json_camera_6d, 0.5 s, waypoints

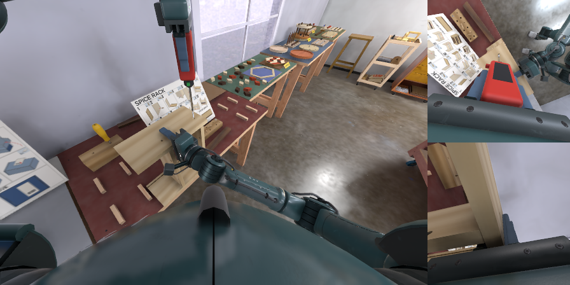R -164 -29 478, -76 -49 42, 0 -65 -76, 16. L -74 -211 375, 0 66 75, 6 75 -66, 42. Base. Head 0 49. Camera 1404, 0 -66 -75
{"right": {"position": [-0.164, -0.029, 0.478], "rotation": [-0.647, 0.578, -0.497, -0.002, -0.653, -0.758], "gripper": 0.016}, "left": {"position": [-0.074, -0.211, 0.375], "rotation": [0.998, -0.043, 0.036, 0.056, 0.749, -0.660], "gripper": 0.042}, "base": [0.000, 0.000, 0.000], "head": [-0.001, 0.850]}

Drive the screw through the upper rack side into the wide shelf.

{"right": {"position": [-0.164, -0.028, 0.477], "rotation": [-0.651, 0.570, -0.501, 0.010, -0.654, -0.756], "gripper": 0.000}, "left": {"position": [-0.074, -0.205, 0.381], "rotation": [0.998, -0.037, 0.042, 0.056, 0.750, -0.659], "gripper": 0.032}, "base": [0.000, 0.000, 0.000], "head": [-0.001, 0.849]}
